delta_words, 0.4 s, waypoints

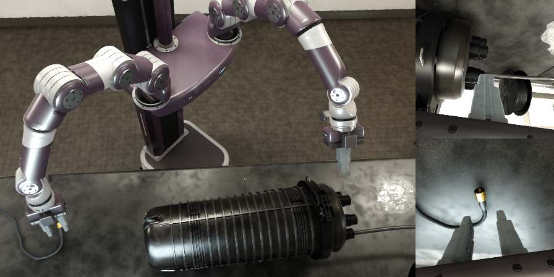R -424 1055 263, 5 94 -33, 93 8 37, 36. L 414 881 400, 18 77 -61, 98 -10 16, 0. Camera 1107, 3 88 48, 100 -3 0

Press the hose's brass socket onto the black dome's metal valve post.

R right 3 down 19 near 12 cw 1 close 8 L right 0 open 1
